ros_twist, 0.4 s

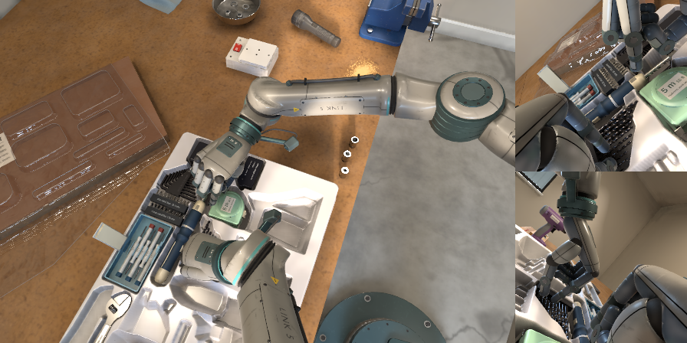R 655 10 118, 5 59 -81, 4 81 59, 0, tips 22 45 80, 18 50 119, 6 37 87, -8 32 78, -19 32 71. L 597 98 79, -2 0 -100, -98 -19 2, 0, tips 15 -37 122, 17 -59 122, 6 -36 87, -9 -31 78, -18 -32 70. Camera 440 162 738, 25 -36 -90, -84 -54 -2

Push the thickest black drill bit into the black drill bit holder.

right_twist: {linear: {x: 0.000, y: 0.000, z: 0.000}, angular: {x: 0.00, y: 0.00, z: 0.00}}
right_gripper: {position: 0.000}
right_thumb: {thumb_x: 0.000, thumb_y: 0.000, thumb_z: 0.000}
right_index: {index_x: 0.000, index_y: 0.000, index_z: 0.000}
right_middle: {middle_x: 0.000, middle_y: 0.000, middle_z: 0.000}
right_ring: {ring_x: 0.000, ring_y: 0.000, ring_z: 0.000}
right_little: {little_x: 0.000, little_y: 0.000, little_z: 0.000}
left_twist: {linear: {x: 0.002, y: 0.000, z: -0.005}, angular: {x: 0.00, y: 0.00, z: 0.00}}
left_gripper: {position: 0.000}
left_thumb: {thumb_x: 0.000, thumb_y: 0.000, thumb_z: 0.000}
left_index: {index_x: 0.000, index_y: 0.000, index_z: 0.000}
left_middle: {middle_x: 0.000, middle_y: 0.000, middle_z: 0.000}
left_ring: {ring_x: 0.000, ring_y: 0.000, ring_z: 0.000}
left_little: {little_x: 0.000, little_y: 0.000, little_z: 0.000}
